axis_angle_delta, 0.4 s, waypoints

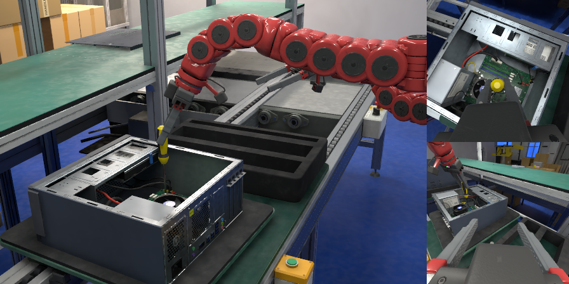R 701 -183 1127, 70 64 -32, 67 -74 -4, 80. L 825 189 1082, 42 21 -89, 45 -89 0, 23. Camera 238 1120 1518, 40 -83 -38, -90 -43 -1

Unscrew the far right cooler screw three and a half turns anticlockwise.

right position: 0.1 0.0 -0.1; rotation: -0.89 0.43 0.18 0.1
left position: -0.6 -0.1 -0.2; rotation: -0.03 -0.10 0.99 15.0; gripper: 0.0
